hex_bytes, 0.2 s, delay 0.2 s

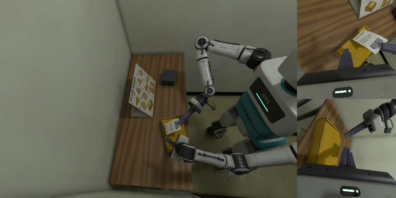R 104 886 329, -70 41 -58, -46 -88 -6, 0. L 45 934 213, -21 91 36, 45 -24 86, 0. Base. Camera 1061, -9 86 50, 99 11 0

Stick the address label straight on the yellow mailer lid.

7E6790835800800800FFF800800800800800800FFF800800800
